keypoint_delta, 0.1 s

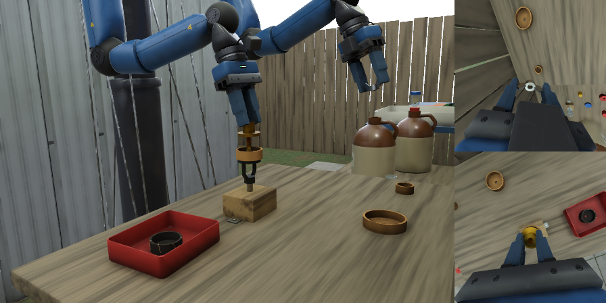R 42 93 779, 22 94 -25, -75 0 -66, 25. L 344 30 886, 24 93 -28, -40 36 84, 51. Base. Camera 303, -1 20 98, 100 4 0

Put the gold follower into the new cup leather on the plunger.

R499503501496501496505501503 L500500501503496491495503508 B500500500
